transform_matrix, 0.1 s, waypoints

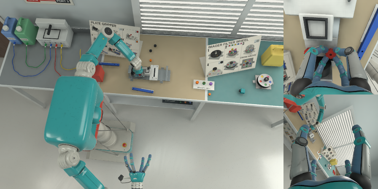R 419 -233 532, -10 99 -8, 92 12 37, 126, tips 0 -73 123, 72 0 123, 0 72 123, -72 0 123. L 324 461 64, 7 1 -100, 74 -67 5, 20, tips 0 17 123, 17 0 123, 0 -16 122, -16 0 122. Base. Camera 529 -316 1814, -9 32 -94, 99 10 -6
right matrix: -0.371 0.923 -0.100 0.419 0.033 0.121 0.992 -0.233 0.928 0.365 -0.075 0.532; gripper: 0.126; thumb: 0.000 -0.073 0.123; index: 0.072 0.000 0.123; middle: 0.000 0.072 0.123; ring: -0.072 0.000 0.123
left matrix: 0.668 0.741 0.070 0.324 0.743 -0.670 0.009 0.461 0.053 0.046 -0.998 0.064; gripper: 0.020; thumb: 0.000 0.017 0.123; index: 0.017 0.000 0.123; middle: 0.000 -0.016 0.122; ring: -0.016 0.000 0.122
base: 0.000 0.000 0.000

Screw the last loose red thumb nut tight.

right matrix: -0.371 0.923 -0.100 0.420 0.032 0.121 0.992 -0.233 0.928 0.365 -0.075 0.531
left matrix: 0.851 0.520 0.073 0.326 0.521 -0.853 0.007 0.460 0.066 0.032 -0.997 0.066; gripper: 0.005; thumb: 0.000 0.000 0.113; index: -0.007 0.000 0.108; middle: 0.000 0.006 0.109; ring: 0.005 0.001 0.110
base: 0.001 0.000 0.000
